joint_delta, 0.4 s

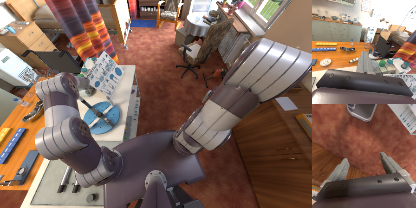R joints 58 -6 22 121 -1 43 0, 201 -421 394, -1 0 -100, 85 53 0, 94. L joints 11 29 42 65 62 -49 142, 627 449 427, 57 79 -23, 82 -58 1, 0. Torso joints 870. Base. Camera 2 -22 929, 48 -14 -86, -27 -96 0

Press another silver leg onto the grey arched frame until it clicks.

R488496498502497504514500 L504535506481493505515500 T498 B500500500
